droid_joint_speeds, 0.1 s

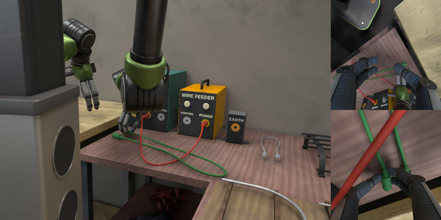R joints -18 15 80 -27 -69 -115, 601 -76 876, 5 17 -98, -78 62 7, 11, tips 0 -16 143, 12 10 146, -12 15 146. L joints -37 -3 126 -33 -95 -119, 424 22 1024, 11 -18 -98, 86 51 0, 33, tips 0 26 145, 12 -24 147, -12 -24 147. Torso joints 723. Base. Camera -425 -260 1219, 97 4 -23, 5 -100 4

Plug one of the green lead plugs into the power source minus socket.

[-0.07, 0.17, -0.03, -0.16, -0.48, 0.56, 1.00, 0.000, -0.030, 0.040, 0.000, 0.034, 0.039, 0.000, 0.039, 0.037, 0.00, 0.00, 0.00, 0.00, 0.00, 0.00, 0.74, 0.000, 0.000, 0.000, 0.000, 0.000, 0.000, 0.000, 0.000, 0.000, 0.000, 0.000, 0.000, 0.00]
